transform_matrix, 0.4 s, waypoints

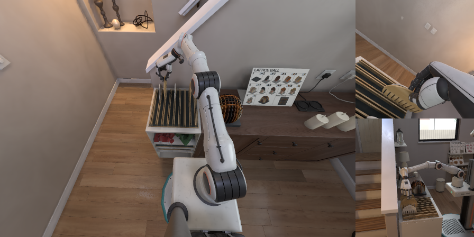R 766 284 209, 0 5 -100, 0 100 5, 0, tips 21 56 176, 34 77 178, 9 78 178, -14 57 86, -30 58 77. Base. Camera 13 160 811, 54 2 -84, 3 -100 0
matrix: -1.000 -0.001 0.002 0.766 -0.001 0.999 0.050 0.284 -0.002 0.050 -0.999 0.209; gripper: 0.000; thumb: 0.021 0.056 0.176; index: 0.034 0.077 0.178; middle: 0.009 0.078 0.178; ring: -0.014 0.057 0.086; little: -0.030 0.058 0.077
base: 0.000 0.000 0.000

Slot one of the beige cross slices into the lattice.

matrix: -0.999 0.053 0.007 0.762 0.053 0.997 0.049 0.268 -0.004 0.049 -0.999 0.300; thumb: 0.022 0.069 0.172; index: 0.032 0.070 0.175; middle: 0.009 0.072 0.175; ring: -0.014 0.059 0.081; little: -0.030 0.059 0.073
